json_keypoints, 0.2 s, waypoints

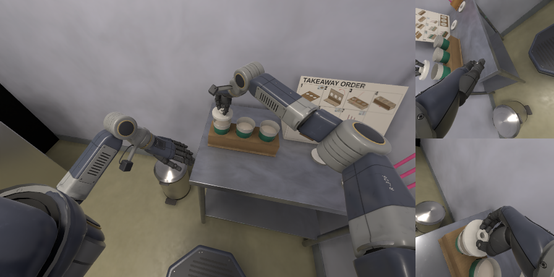R 657 75 188, 0 0 -100, 81 58 0, 24, tips 15 25 125, 22 64 126, 4 65 125, -13 57 122, -27 59 109. L 405 252 101, 11 22 -97, -25 95 18, 29, tips 56 -104 74, 27 -143 97, 5 -153 101, -18 -145 97, -40 -123 85. Base. Camera 109 18 648, 63 14 -77, 21 -98 0
{"right": {"points": [657.4, 74.6, 307.7, 639.3, 61.8, 187.8, 675.2, 87.3, 187.7], "thumb": [14.9, 25.3, 124.5], "index": [22.1, 63.9, 125.7], "middle": [4.3, 64.6, 125.4], "ring": [-12.9, 57.1, 122.0], "little": [-27.1, 59.1, 109.0]}, "left": {"points": [391.7, 225.7, 217.5, 398.5, 275.3, 105.7, 411.1, 228.5, 96.6], "thumb": [55.6, -103.8, 74.1], "index": [27.0, -143.0, 96.7], "middle": [4.7, -153.4, 101.5], "ring": [-17.5, -145.2, 97.4], "little": [-39.8, -122.9, 85.4]}, "base": [0.0, 0.0, 0.000]}

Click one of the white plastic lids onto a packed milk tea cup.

{"right": {"points": [657.5, 72.8, 306.5, 645.8, 64.3, 186.4, 669.6, 81.2, 186.5], "thumb": [16.5, 43.8, 119.6], "index": [21.0, 52.8, 122.4], "middle": [4.6, 58.2, 123.3], "little": [-27.0, 59.0, 109.0]}, "left": {"points": [391.7, 225.1, 217.6, 398.5, 274.8, 105.9, 411.1, 227.9, 96.7], "index": [27.1, -142.7, 97.5], "middle": [4.7, -152.8, 101.8], "ring": [-17.4, -144.6, 96.7]}, "base": [0.2, 0.0, 0.000]}
